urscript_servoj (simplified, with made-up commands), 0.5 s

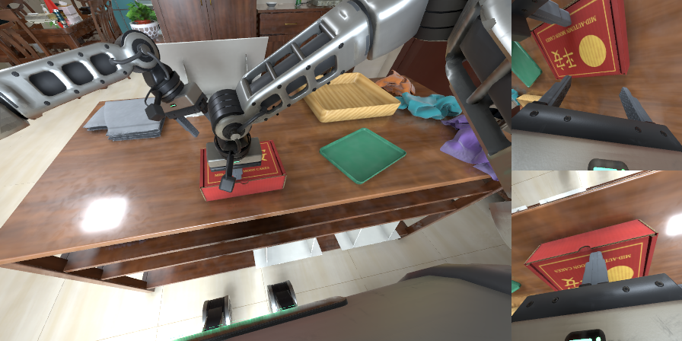R joints 114 12 -122 110 -89 58 96, 401 -24 82, 21 0 -98, 3 100 0, 0. L joints 88 26 -86 75 -75 75 18, 526 40 143, -2 -42 -91, 49 79 -37, 89. Torso joints 390. Base. Head -12 50. Camera 115 -15 439, 63 -13 -77, -20 -98 0
right: servoj([1.9890, 0.2135, -2.1364, 1.9219, -1.5467, 1.0198, 1.6715])
right: rq_move(255)
left: servoj([1.5419, 0.4476, -1.4945, 1.3126, -1.3115, 1.3089, 0.3180])
left: rq_move(49)
set_torso([0.390])
set_base([0.000, 0.000, 0.0000])
set_head([-0.2022, 0.8779])

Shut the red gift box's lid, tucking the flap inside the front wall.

right: servoj([1.9871, 0.2136, -2.1377, 1.9215, -1.5468, 1.0183, 1.6703])
left: servoj([1.6131, 0.6040, -1.4788, 1.4117, -1.3101, 1.4439, 0.1711])
left: rq_move(67)
set_base([0.000, 0.000, -0.0003])
set_head([-0.2002, 0.8775])
